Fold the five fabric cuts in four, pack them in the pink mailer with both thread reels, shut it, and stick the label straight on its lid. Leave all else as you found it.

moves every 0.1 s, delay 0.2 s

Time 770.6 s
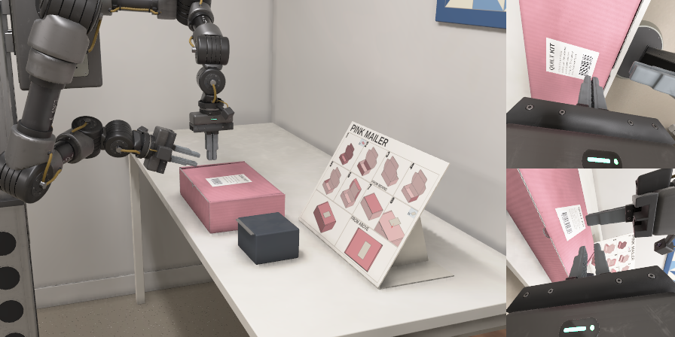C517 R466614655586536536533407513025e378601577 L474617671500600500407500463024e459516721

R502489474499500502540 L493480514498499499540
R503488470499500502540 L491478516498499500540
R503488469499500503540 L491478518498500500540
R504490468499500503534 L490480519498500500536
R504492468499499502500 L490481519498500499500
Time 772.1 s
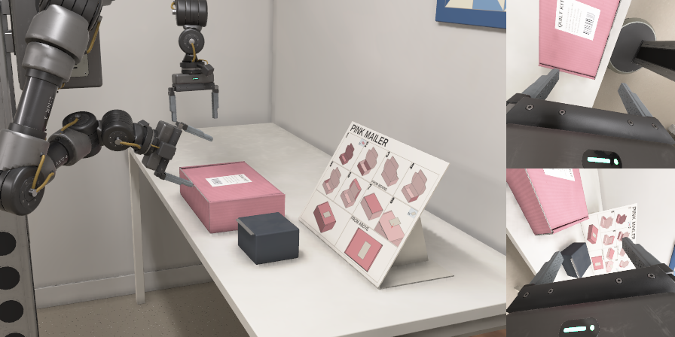C517 R472605618582544536540410517110e386595541 L461595694503600492407500462110e446499752

hold
hold
hold
hold
hold
hold
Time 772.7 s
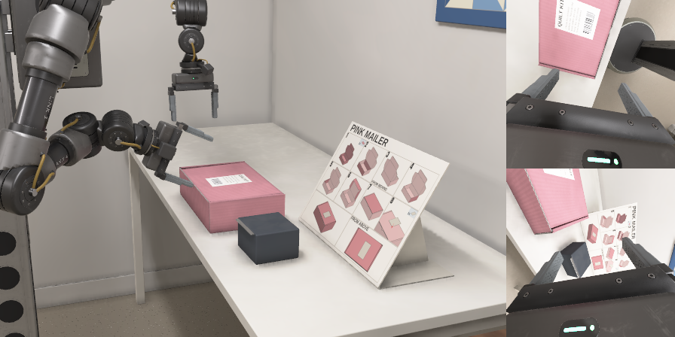C517 R472605618582544536540410517110e386595541 L461595694503600492407500462110e446499752

hold
hold
hold
hold
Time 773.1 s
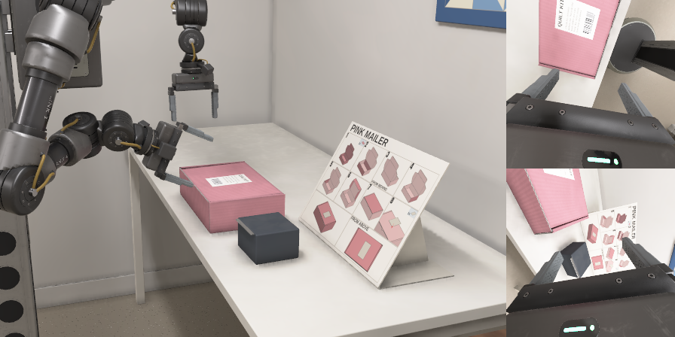C517 R472605618582544536540410517110e386595541 L461595694503600492407500462110e446499752

hold
hold
hold
hold
hold
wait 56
done
